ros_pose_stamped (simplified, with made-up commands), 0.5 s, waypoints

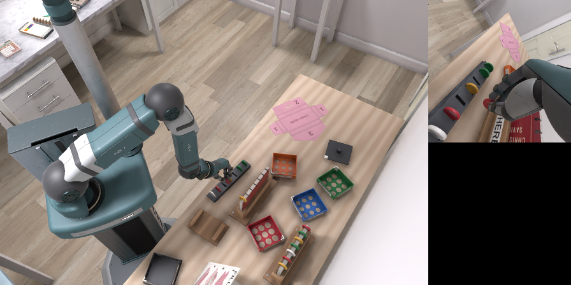R 14 462 99, 25 18 -95, -45 89 5, 0, tips 15 39 124, 24 55 125, 7 54 125. Base. Camera 604 266 1285, -54 15 -83, 37 93 -7
pose: {position: {x: 0.0141, y: 0.4623, z: 0.0990}, orientation: {x: -0.226, y: 0.961, z: 0.059, w: 0.146}}
gripper: {position: 0.0003}
thumb: {thumb_x: 0.0151, thumb_y: 0.0390, thumb_z: 0.1237}
index: {index_x: 0.0235, index_y: 0.0545, index_z: 0.1247}
middle: {middle_x: 0.0067, middle_y: 0.0539, middle_z: 0.1249}
base: {forward: 0.0000, left: 0.0000, turn_left: 0.000}

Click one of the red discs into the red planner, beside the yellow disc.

pose: {position: {x: 0.0995, y: 0.4914, z: 0.1748}, orientation: {x: -0.257, y: 0.919, z: 0.107, w: 0.277}}
gripper: {position: 0.0000}
thumb: {thumb_x: 0.0170, thumb_y: 0.0571, thumb_z: 0.1164}
index: {index_x: 0.0217, index_y: 0.0461, index_z: 0.1211}
middle: {middle_x: 0.0056, middle_y: 0.0449, middle_z: 0.1201}
base: {forward: -0.0001, left: 0.0000, turn_left: 0.000}
